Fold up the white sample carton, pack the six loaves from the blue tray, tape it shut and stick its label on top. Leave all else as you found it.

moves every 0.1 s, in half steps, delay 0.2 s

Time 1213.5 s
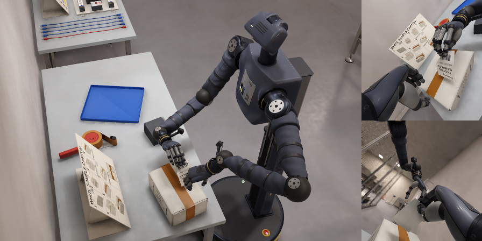C544 R506853541539542418518409462000t516547622i521556625m503555624r488548619l472552609e536840639 L522849510500600500600500493036t515481625i521430625m504430625r488430621l473428609e604779455

R505508496 L502502499t501489498i500503499m500502499
R510520492 L506504498t499503501i500495501m500498500
R513534489 L508508497
R513542489503500501500 L510510499m500498501
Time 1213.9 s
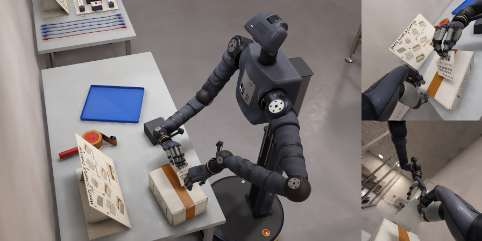C544 R507854540539542418518409462000t516547622i521556625m503555624r488548619l472552609e536840639 L522849510500600500600500493023t515472623i521435625m504433625r488430621l473428609e604779455

R508542497505500502500 L505516502t500503501m500499501
R500540506505500502500 L501522508
R494540513508500504500e488494502 L496526512
R493536515510500503500 L492526513
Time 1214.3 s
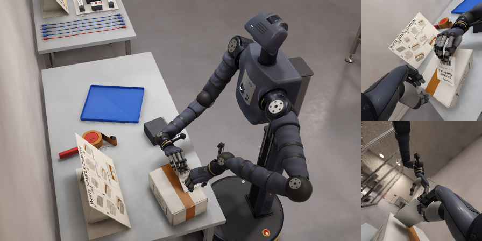C544 R509861539539543418519410461000t516547622i521556625m503555624r488548619l472552609e537840636 L523851509500600500600500493028t515475624i521431625m504431625r488430621l473428609e605780455

R492532513510500505500 L493526515
R495528510510500505500 L493526517
R497526510511500507500 L493526515
R497526510511500507500 L493528517
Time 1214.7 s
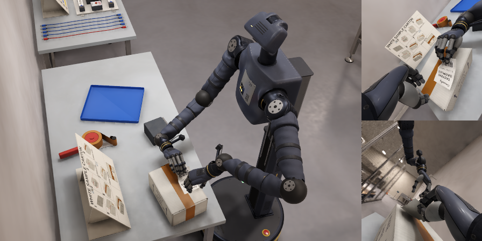C544 R508870541537549421521413455000t516547622i521556625m503555624r488548619l472552609e536839636 L522857512500600500600500492030t515476624i521431625m504431625r488430621l473428609e601784456

R496520508510500505500 L491530522
R496520506t502520489m502485491 L486532526
R496520506 L479534532e462532513
L478536535
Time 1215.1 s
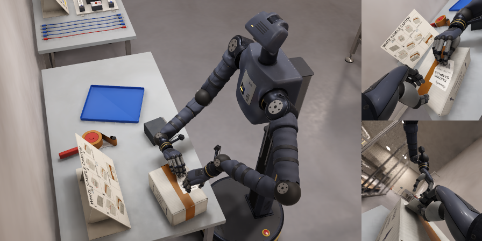C544 R507873543535556425525417450000t516549621i521557626m503558625r488550620l472552609e535839637 L521863516500600500600500493030t515476624i521431625m504431625r488430621l473428609e597789457

L479536532
L482536529
L487530519
L494528508
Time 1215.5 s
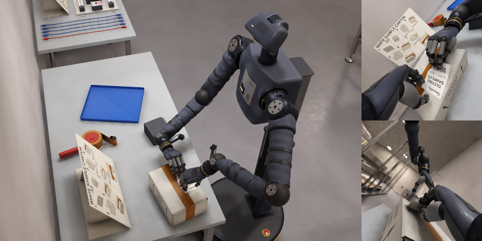C544 R507874544535556425526417450000t515548621i521556625m503559625r488551620l472552609e535839638 L517870523500600500600500493030t515476624i521431625m504431625r488430621l473428609e589796461

L496524501
L497524499
Rm502483492r501496498 L497520499
R493512498 L499520496i500499501
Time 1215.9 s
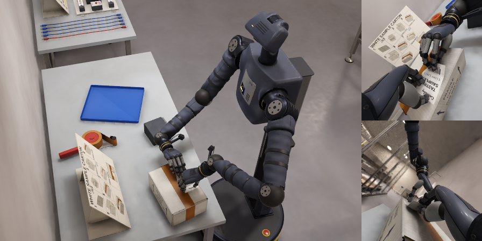C544 R508874544535556425526417450000t515549621i521556625m503559624r488551620l472552609e535839638 L516876526499600500600501493030t515476624i521431625m504431625r488430621l473428609e586801463

L499518496
Li501498501
Li501497501
Rr500494497 Lt501499500
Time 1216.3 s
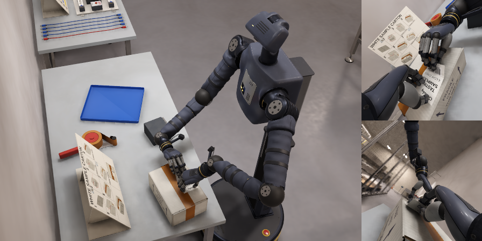C544 R507875544535556425526417450000t517548621i521556625m507557624r488552621l472552609e535839637 L515877527498600500600502492030t515476624i521432625m504431625r488430621l473428609e586802463

Rt501516493i498479490m498488494r500496498
Rt500505498i499493498m499496499r500499499 Li500496501
R495510498t500499500i499501500m500501500r500501500l500501500
R495508498t500498500i499502500m501502500r500502500l500502500 Li500495501
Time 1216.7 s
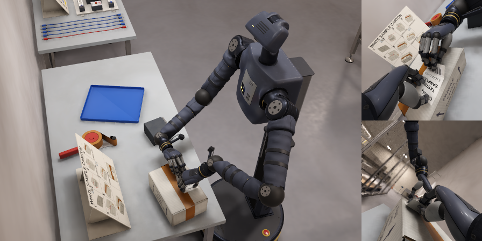C544 R507875544535556425525417450000t517548621i521556625m507557624r488551620l472552609e534839637 L515877527499600500600502492030t515476624i521433625m504431625r488430621l473428609e586802463

R495504498t499496500i499502499m501502499r500503500l500504500 Lt501498500
R495500498t499494501i500503499m501503499r501504500l500505500
R497500499502500499500t498486503m499505500r501508500l500509500 Li500495501
R495502504t497484503m499503501r500507501l500508500
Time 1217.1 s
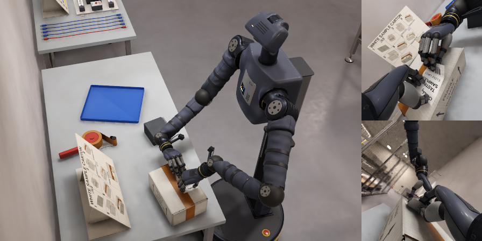C544 R507875544535557426525418449000t518549621i522560626m507560625r488554621l472553609e535839638 L515877527499600500600501492030t515476624i521432625m504431625r488430621l473428609e586802463

R491504510t497483503m498499501l500507501
R487502517t497486502m497498500 Li500495501
R482498527m498498500
R477496537t497490501 Li500496500
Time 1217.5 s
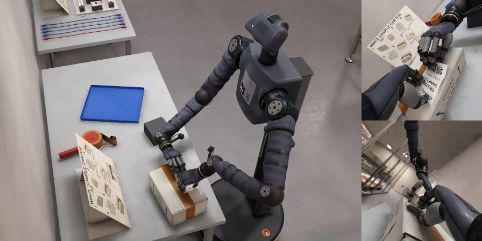C544 R507875545535557426525418448015t516534624i521562625m507564625r488562621l472563609e534839638 L515877527499600500600501492029t515475624i521431625m504431625r488430621l473428609e586802463

R474496547 Lt498502501
R471494552t499492501 Lt497504501i499500500
R469490557e487492542 Lt496505501i499502500
R467480560t500495501 Lt495506501i498504500
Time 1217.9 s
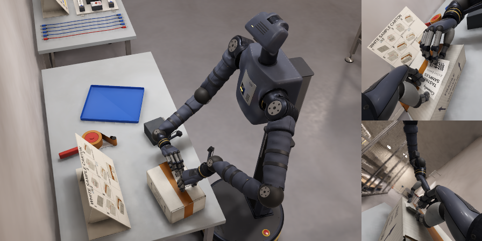C544 R504874550535557426525418449018t514529624i521562625m504562625r488562622l472565610e534839642 L515877527498600501600502492028t518472624i522426626m504431625r488430621l473428609e586802464

R465470565503500501500t500498500 L504514494t494507501i498505500
R467452560505500502500t500501500 L503496497t493508501i499505499
R476440548510500503500t501506499 L499478504t494508501
R480428541512500504500t501507499 L488476525
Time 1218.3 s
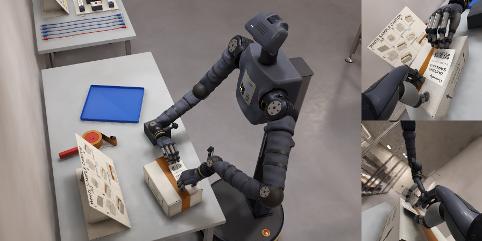C544 R498870562535558426525418448024t514524625i521562625m505562625r488562622l472565610e532837651 L515877527498600501600502492028t518472624i521427626m504431625r488430621l473428609e586802464

R482426540510500505500 L479488543t501499500i501500500e456514519
R484438535508500506500 L484498535t503497500e465512516
R488458525505500502500 L493502515
R493478511503500501500t500501500 L499520504
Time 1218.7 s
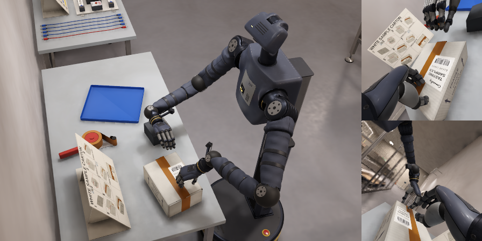C544 R494858570533564430527423442018t515529625i521562625m505562625r488562622l472565610e530834663 L513874530499600500600501493033t512479625i520431625m504431625r488430621l473428609e582803465

R500492500 L500536500
L500528500
L502512499t501498499
L499496503
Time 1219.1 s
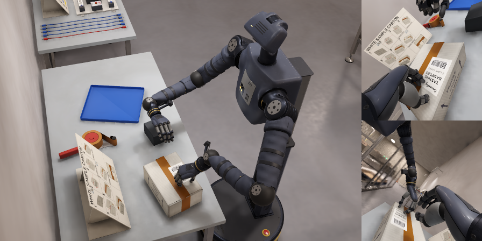C544 R492850575531567433529426440016t515531624i521562625m505562625r488562622l472565610e528832667 L512876534500600500600500493030t515476625i521431625m504431625r488430621l473428609e580805467

L494480508
L485476524
L483488537500500500500
L487496530
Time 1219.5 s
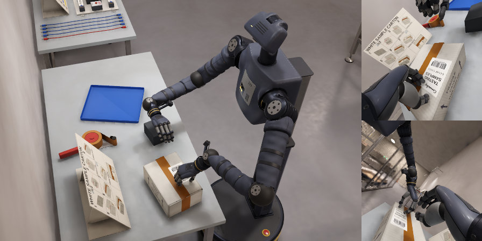C544 R492851575532567433529426440016t515531624i521562625m505562625r488562622l472565610e529832667 L511875535500600500600500493030t515475624i521431625m504431625r488430621l473428609e579805467

L494502513
L499520503
L501536502
L501526502
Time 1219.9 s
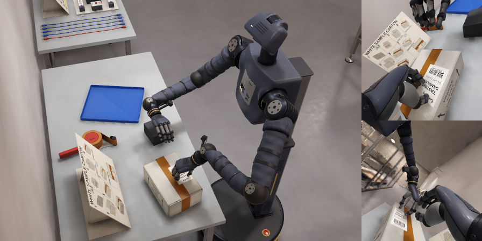C544 R492850575531567433529426440016t515531624i521562625m505562625r488562622l472565610e529832667 L508874540500600500600500493029t515475624i521431625m504431625r488430621l473428609e575808470

L502512499
L502494499t501498500i500501500m500501500e498490494
L501472497t501494499i500503499m500502499
L499452496t501490498i500505499m500503499
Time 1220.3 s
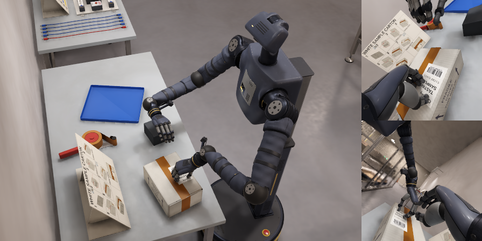C544 R492850575531567433529426440016t515531624i521562625m505562625r488562622l472565610e529832666 L508877541500600500600500493030t514476624i521431625m504431625r488430621l473429609e575809472

L504446494t500502500i500499500m500499500
R503498501 L513442481t500505501i500497501
L517440464
L521440455
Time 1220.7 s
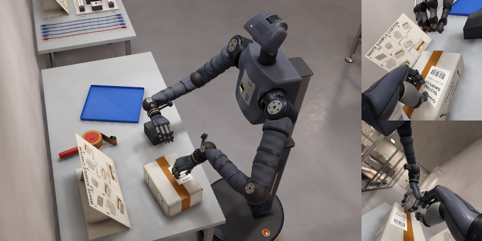C544 R492851574532567433529426440016t515531624i521562625m505562625r488562622l472565610e529832666 L508870540500600500600500493021t516469623i521434624m504433624r488430621l473429609e574805469

L522440452
L522440454
L522438454
L523438456
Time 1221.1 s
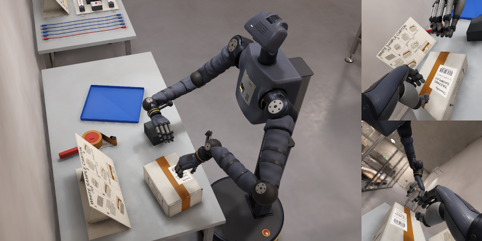C544 R492850575532567433529426440016t515531624i521562625m505562625r488562622l472565610e529832666 L513856531500600500600500493030t515476624i521431625m504431625r488430621l473429609e582796462

L522440454
L521440455
L519444458
L512464475
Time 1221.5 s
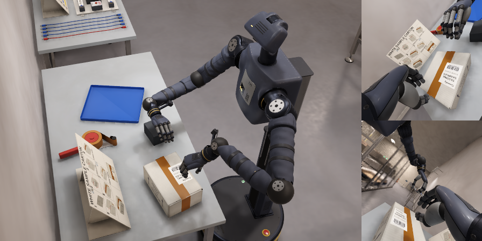C544 R492850575532567433529426440016t515531624i521562625m505562625r488562622l472565610e529832666 L518843522500600500600500493030t515476624i521431625m504431625r488430621l473429609e593785457

L506488492
L500500500
hold
hold
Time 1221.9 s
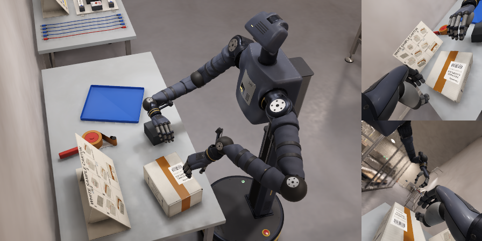C544 R492850575531567433529426440016t515531624i521562625m505562625r488562622l472565610e529832666 L521835516500600500600500493030t515476624i521431625m504431625r488430621l473429609e600779455

hold
R502500499
hold
hold
